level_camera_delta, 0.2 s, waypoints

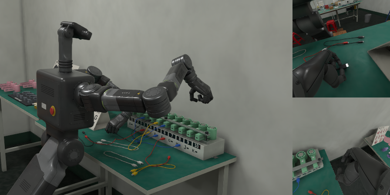R 256 453 1692, -5 96 29, 98 11 -19, 11, tips 18 28 107, 18 65 108, 7 44 74, -10 40 66, -21 40 60. L -201 763 2138, -29 91 29, 70 0 71, 4, tips 18 -33 106, 18 -60 108, 7 -45 63, -10 -41 57, -21 -41 52. Base. Camera 776, 0 25 97, 100 -1 0

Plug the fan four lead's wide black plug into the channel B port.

R500500500t500500500i500500500m500500500r500500500l500500500 L499480499500500500496t500498499i501504498m500500502r499499501l500499500 B500500500
